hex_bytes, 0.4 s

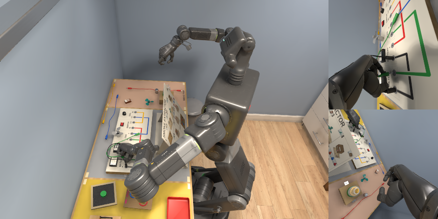R 36 809 1222, -7 99 15, -88 1 -48, 9, tips 18 29 107, 18 64 108, 7 43 74, -10 41 66, -21 39 60. L -192 1070 689, -48 84 -25, 53 6 -84, 1, tips 18 -34 106, 19 -56 108, 6 -44 65, -10 -42 57, -22 -41 52. Base. Camera 1118, 2 70 71, 100 -4 0

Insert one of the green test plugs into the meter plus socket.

800800800800800800E75800800800800800800800800800800800800800800800859823810800800800FFF800800800800800800800800800800800800800800800800800800
